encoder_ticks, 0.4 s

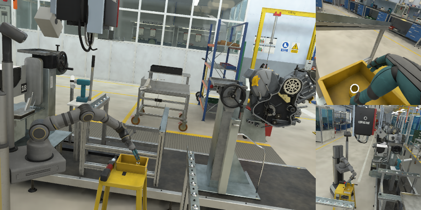R joints 20 62 28 68 100 -68 -24, 624 -164 745, 43 -18 -88, -36 -93 1, 72, tips 13 -3 105, 18 82 106, 4 81 106. Torso joints 428. Camera -367 -1434 1510, 64 73 -24, 76 -64 12
2272,2749,2367,2821,3187,1269,1776,72,13,-3,105,18,82,106,4,81,106,428

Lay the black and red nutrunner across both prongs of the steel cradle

2319,2600,2371,3096,3079,1335,1755,72,13,-4,105,18,82,106,4,81,106,428
